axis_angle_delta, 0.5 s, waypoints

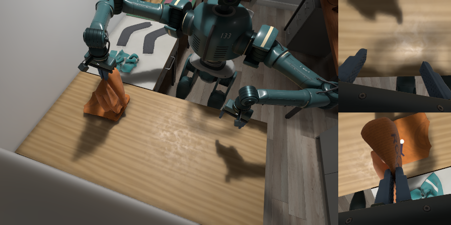R 511 -333 1090, 5 -17 -98, 23 -96 18, 6. L 337 253 951, -1 1 -100, -5 -100 -1, 90. Base. Camera 813 182 1673, -43 -25 -87, -51 86 1

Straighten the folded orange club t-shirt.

right position: -0.9 4.4 -0.7; rotation: 0.97 0.23 -0.05 11.4; gripper: 0.7
left position: 0.0 0.0 0.0; rotation: 0.63 0.01 -0.78 0.4
base: 0.0 0.0 0.0
